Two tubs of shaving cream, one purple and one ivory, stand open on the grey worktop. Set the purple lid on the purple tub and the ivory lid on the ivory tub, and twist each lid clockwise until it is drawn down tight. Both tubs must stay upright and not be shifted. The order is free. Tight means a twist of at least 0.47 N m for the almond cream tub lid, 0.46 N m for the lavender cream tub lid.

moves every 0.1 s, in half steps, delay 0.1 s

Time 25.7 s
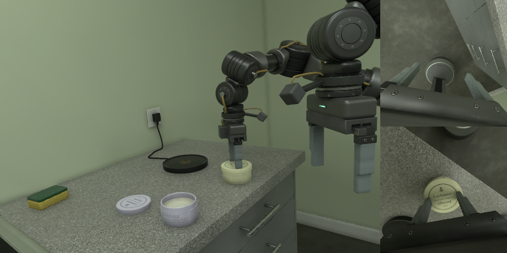C511 R529573458499600500507500400061e582498487 L555547358499600500491500600110e613460325

R496558509501514496500
hold
hold
hold
R494558510501508496500
R494556510501512496500e493520504
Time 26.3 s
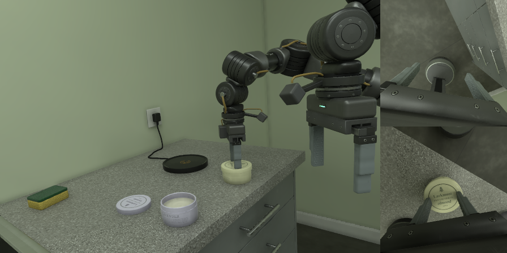C511 R529573458499600500501500400061e582497486 L555547358499600500491500600110e613460325

R494556510501514496500e495516503
R494556510501512496500e495516505
Re493520506
hold
hold
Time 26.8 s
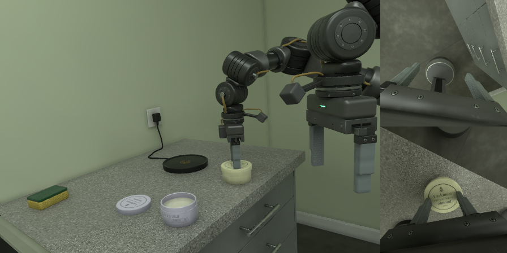C511 R529573458499600500494500400061e582496486 L555547358499600500491500600110e613460325

R498544507e497510503
R497528505501502496500e501496498
R499504504e504484493
R498478500501498498540e508478490
R495458497500486502540e509472487
